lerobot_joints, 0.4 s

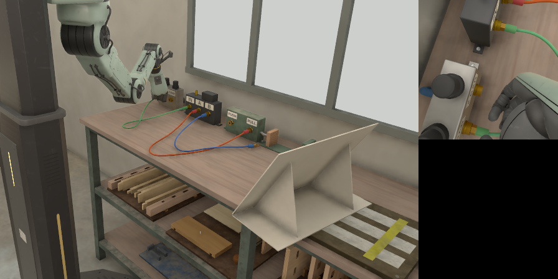R joints -35 45 66 0 -95 144, 703 442 78, 38 69 -62, -10 -64 -76, 13, tips 23 34 129, 23 80 130, 8 52 89, -14 48 80. Torso joints 585. Base. Camera -524 -1090 694, 66 63 -40, 70 -71 5
{"j1.pos": -34.9, "j2.pos": 45.4, "j3.pos": 66.0, "j4.pos": -0.2, "j5.pos": -94.5, "j6.pos": 144.3, "grip.pos": 12, "thumb_x.pos": 22.6, "thumb_y.pos": 33.6, "thumb_z.pos": 128.9, "index_x.pos": 23.1, "index_y.pos": 79.6, "index_z.pos": 130.4, "middle_x.pos": 7.5, "middle_y.pos": 52.4, "middle_z.pos": 89.0, "ring_x.pos": -13.9, "ring_y.pos": 47.9, "ring_z.pos": 79.8, "t1.pos": 585.0, "forward.pos": 0.0, "left.pos": 0.0, "turn_left.pos": 0.0}

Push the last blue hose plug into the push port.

{"j1.pos": -35.0, "j2.pos": 44.5, "j3.pos": 68.5, "j4.pos": -0.6, "j5.pos": -96.1, "j6.pos": 144.2, "grip.pos": 12, "thumb_x.pos": 22.1, "thumb_y.pos": 32.9, "thumb_z.pos": 128.8, "index_x.pos": 23.3, "index_y.pos": 79.7, "index_z.pos": 130.4, "middle_x.pos": 7.5, "middle_y.pos": 52.5, "middle_z.pos": 89.3, "ring_x.pos": -13.9, "ring_y.pos": 47.9, "ring_z.pos": 79.7, "t1.pos": 584.9, "forward.pos": 0.2, "left.pos": 0.0, "turn_left.pos": 0.0}
